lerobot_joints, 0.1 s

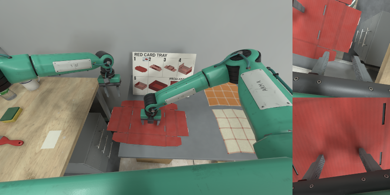R joints 88 20 -122 108 -104 60 -81, 462 -56 875, 0 0 -100, -12 -99 0, 80. L joints 93 32 -107 90 -77 80 -127, 592 152 1012, -20 -2 -98, 3 100 -3, 55. Torso joints 740. Base. Head -4 50. Camera 132 -6 1526, 63 -5 -77, -8 -100 0
{"right_j1.pos": 88.0, "right_j2.pos": 20.4, "right_j3.pos": -122.2, "right_j4.pos": 108.3, "right_j5.pos": -103.7, "right_j6.pos": 59.6, "right_j7.pos": -80.8, "right_grip.pos": 73, "left_j1.pos": 93.5, "left_j2.pos": 32.0, "left_j3.pos": -107.2, "left_j4.pos": 90.2, "left_j5.pos": -76.9, "left_j6.pos": 79.8, "left_j7.pos": -126.9, "left_grip.pos": 50, "t1.pos": 740.1, "forward.pos": 0.0, "left.pos": 0.0, "turn_left.pos": 0.0, "pan.pos": -4.3, "tilt.pos": 50.3}

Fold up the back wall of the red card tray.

{"right_j1.pos": 87.3, "right_j2.pos": 18.7, "right_j3.pos": -121.7, "right_j4.pos": 107.9, "right_j5.pos": -104.1, "right_j6.pos": 59.7, "right_j7.pos": -79.5, "right_grip.pos": 73, "left_j1.pos": 90.9, "left_j2.pos": 29.8, "left_j3.pos": -106.8, "left_j4.pos": 84.9, "left_j5.pos": -75.0, "left_j6.pos": 80.7, "left_j7.pos": -130.6, "left_grip.pos": 40, "t1.pos": 739.7, "forward.pos": 0.0, "left.pos": 0.0, "turn_left.pos": 0.0, "pan.pos": -4.3, "tilt.pos": 50.3}
